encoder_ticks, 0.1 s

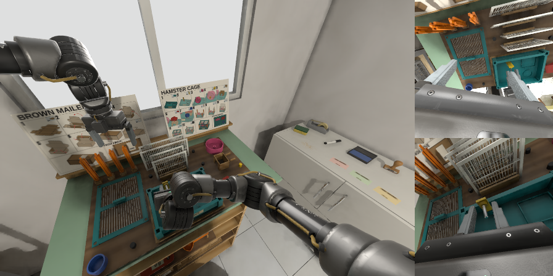R joints 57 -8 -80 103 -82 -87 -19, 475 145 950, 77 36 -53, 32 -93 -17, 34. L joints 129 31 -128 94 -72 32 146, 553 308 1136, 0 0 -100, 0 -100 0, 110. Torso joints 772. Base. Camera 136 -4 1480, 78 -4 -63, -6 -100 0
2694,1959,1132,3215,1114,1063,1829,34,3517,2400,586,3113,1229,2409,3715,110,772,0,0,2048

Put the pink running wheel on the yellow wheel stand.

2622,2029,1278,3266,1267,1086,1753,34,3515,2399,586,3112,1230,2408,3715,110,774,0,0,2048
